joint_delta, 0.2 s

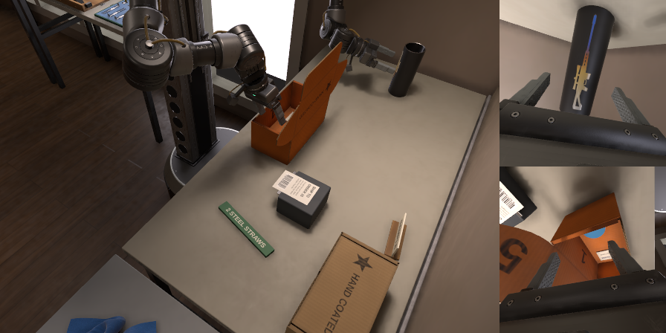R joints 58 49 -83 119 -61 -35 70, 451 -234 167, 29 23 -93, -93 28 -23, 82. L joints 53 29 -121 74 59 -65 79, 647 322 130, 91 32 -27, -33 94 0, 106. Torso joints 893. Base. Camera 840 -954 884, -35 54 -76, 83 55 1

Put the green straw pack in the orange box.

R410608538544672450456497 L499501502499497501502500 B500500500
